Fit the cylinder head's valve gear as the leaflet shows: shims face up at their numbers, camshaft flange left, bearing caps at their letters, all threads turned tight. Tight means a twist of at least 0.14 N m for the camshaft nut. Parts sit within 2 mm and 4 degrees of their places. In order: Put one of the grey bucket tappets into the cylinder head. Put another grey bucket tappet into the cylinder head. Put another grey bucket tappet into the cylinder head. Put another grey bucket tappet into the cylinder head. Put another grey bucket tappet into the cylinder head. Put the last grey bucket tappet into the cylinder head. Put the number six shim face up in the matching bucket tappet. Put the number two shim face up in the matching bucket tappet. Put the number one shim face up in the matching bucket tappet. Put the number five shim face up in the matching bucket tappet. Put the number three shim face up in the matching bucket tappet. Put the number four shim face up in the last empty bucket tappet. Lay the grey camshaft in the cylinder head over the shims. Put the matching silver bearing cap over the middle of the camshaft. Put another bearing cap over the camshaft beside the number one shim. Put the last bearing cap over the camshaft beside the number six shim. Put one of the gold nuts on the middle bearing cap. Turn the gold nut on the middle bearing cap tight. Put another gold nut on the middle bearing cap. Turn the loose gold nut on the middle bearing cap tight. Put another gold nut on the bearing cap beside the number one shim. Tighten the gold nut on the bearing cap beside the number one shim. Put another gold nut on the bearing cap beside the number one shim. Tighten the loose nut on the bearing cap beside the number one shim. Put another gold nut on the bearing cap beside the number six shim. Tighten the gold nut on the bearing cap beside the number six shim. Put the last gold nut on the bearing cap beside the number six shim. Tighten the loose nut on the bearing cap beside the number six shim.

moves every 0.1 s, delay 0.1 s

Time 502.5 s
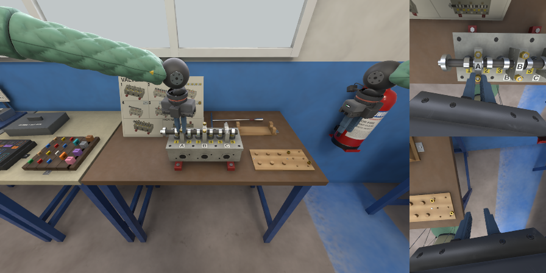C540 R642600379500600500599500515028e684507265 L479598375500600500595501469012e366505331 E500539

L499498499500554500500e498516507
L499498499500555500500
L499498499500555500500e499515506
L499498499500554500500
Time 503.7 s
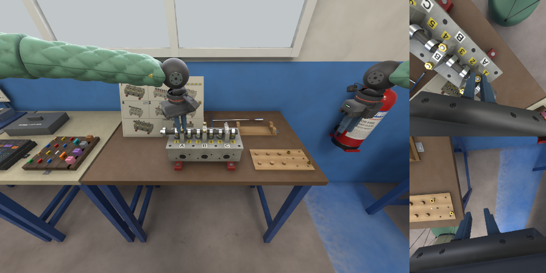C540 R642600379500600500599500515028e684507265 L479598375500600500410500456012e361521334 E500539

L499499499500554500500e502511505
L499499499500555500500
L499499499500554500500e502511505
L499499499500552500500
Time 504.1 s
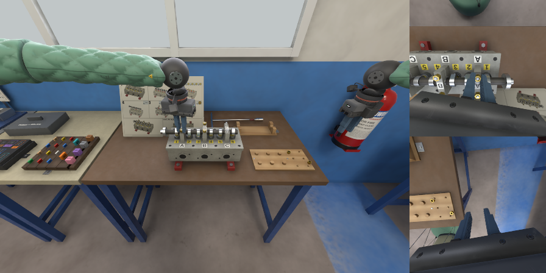C540 R642600379500600500599500515028e684507265 L479597375500600500405500532012e360525335 E500539

L499499499500532500500
L499498499500513500500
hold
hold
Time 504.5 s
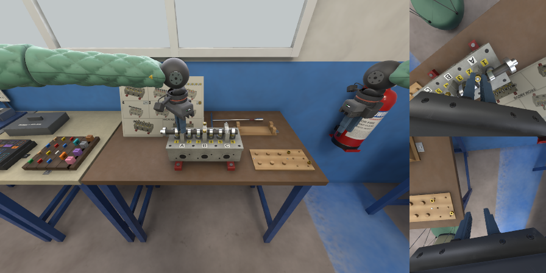C540 R642600379500600500599500515028e684507265 L479598375500600500432500573012e359527336 E500539

L499498499500499500510
L499498499500499500509
hold
hold
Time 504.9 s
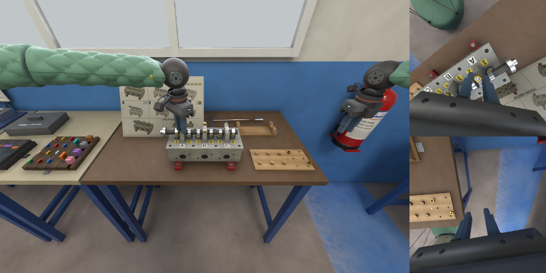C540 R642600379500600500599500515028e684507265 L479597375500600500432500573022e359527336 E500539

L499499499500497500500
L499499499500478500500e504496502
L499499499500457500500
L499499498500446500500e506492502
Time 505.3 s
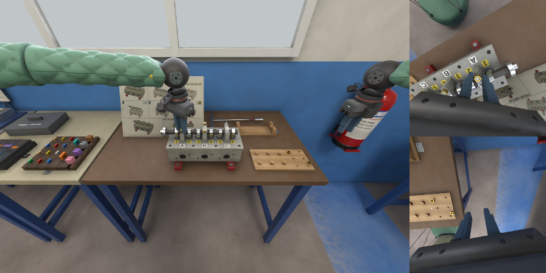C540 R642600379500600500599500515028e684507265 L479597375500600500418500557021e360526335 E500539

L499499498500445500500
L499498499500445500500e504492501
L499499499500444500500
L499498499501444500500e506491501
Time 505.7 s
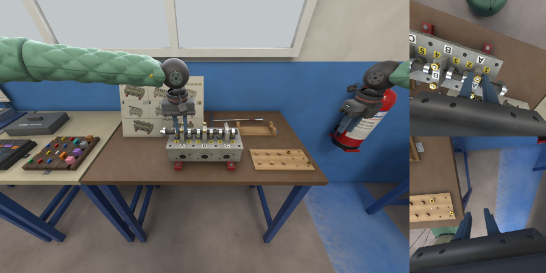C540 R642600379500600500599500515028e684507265 L479598375500600500402500482021e360523335 E500539

L499499499501444500500
L499498499500443500500e506490501
L500499499500444499500
L500499499500444499500e507489501
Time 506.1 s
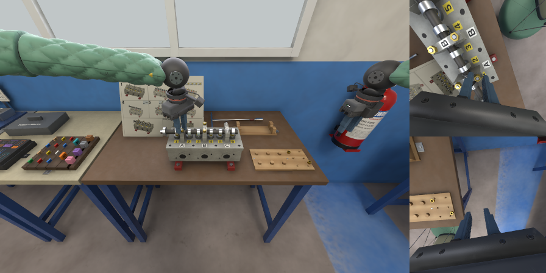C540 R642600379500600500599500515028e684507265 L479597375500600500446500416021e361518334 E500539

L499499499500445500500
L498498499500445500500
L499498499500444500500e507490501
L499498499500444500500
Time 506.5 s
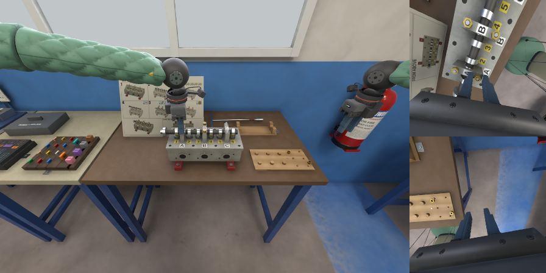C540 R642600379500600500599500515028e684507265 L479597375500600500523500403021e363513333 E500539

L499499499500445500500e509487501
L499499499500444500500
L499498499500444500500e510487501
L499499499500444500500
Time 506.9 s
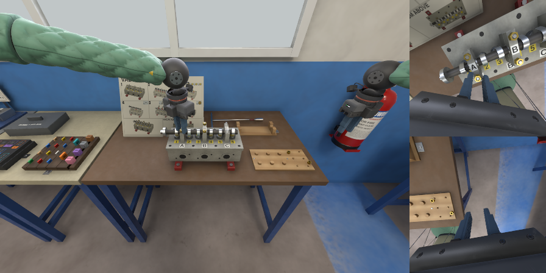C540 R642600379500600500599500515028e684507265 L479598375500600500586500449021e365507332 E500539

L499498499500445500500e511486501
L499499499500443500500
L499498499500444500500
L499499498500444500500e513485500
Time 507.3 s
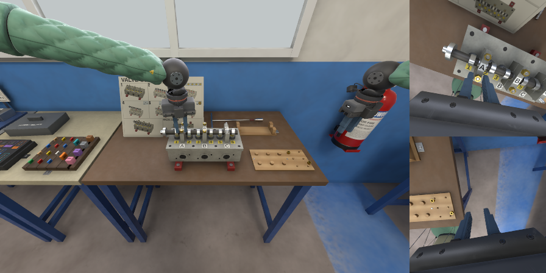C540 R642601379500600500599500515028e684507265 L479598375500600500596500526021e367501330 E500539

L499498499500444500500
L500498499500444500500
L499499499500448500500e515484500
L499499499500466500500
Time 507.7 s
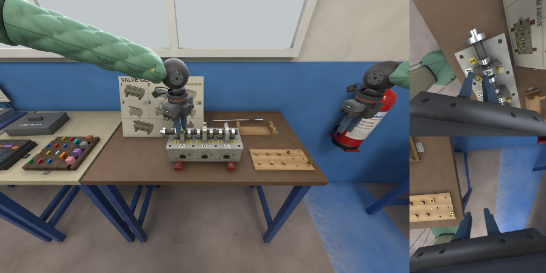C540 R642600379500600500599500515028e684507265 L479598375500600500549500587021e371494329 E500539

L499498499500486500500
L499499499500498500500
L499499499500501500479
L499499499
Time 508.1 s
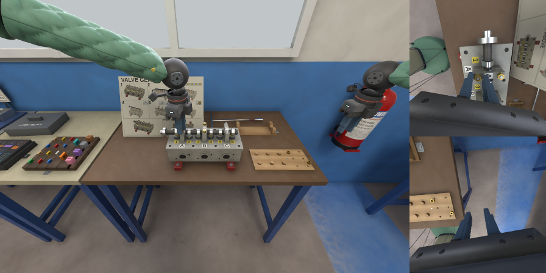C540 R642600379500600500599500515028e684507265 L479598375500600500529500596021e373490328 E500539

L499498499500500500500
hold
L499498499500504500500
L499498499500522500500
